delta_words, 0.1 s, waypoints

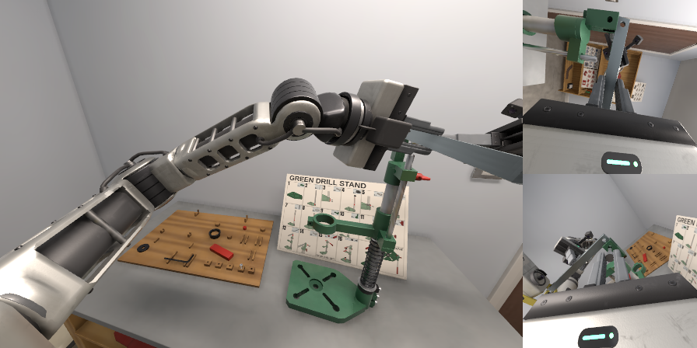R 341 59 338, -95 2 30, 27 50 83, 15. L 246 42 265, 97 20 11, 21 -97 -8, 19. Base. Head 22 20. Camera 511, 0 34 94, 100 0 0

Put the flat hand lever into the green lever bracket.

R left 4 cw 1 close 15 L left 2 down 10 tipnear 4 tipright 11 close 19 B500500500 E499500
